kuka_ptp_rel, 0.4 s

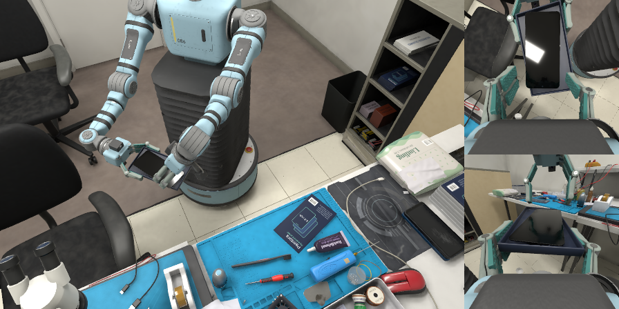R joints 48 0 35 86 -85 -97, 529 14 60, 7 99 -9, 100 -7 0, 96. L joints 75 1 31 31 -108 -97, 552 114 101, -7 -48 -87, -97 25 -6, 87. Torso joints 193. Camera 1002 486 882, -58 -22 -79, -33 94 -2

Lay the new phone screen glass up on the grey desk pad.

R: PTP_REL {A1 0.63, A2 -0.01, A3 -0.82, A4 -0.39, A5 -0.27, A6 0.06}
R: GRIP(87.2)
L: PTP_REL {A1 0.01, A2 0.04, A3 -0.29, A4 0.15, A5 0.07, A6 -0.24}
L: GRIP(84.5)
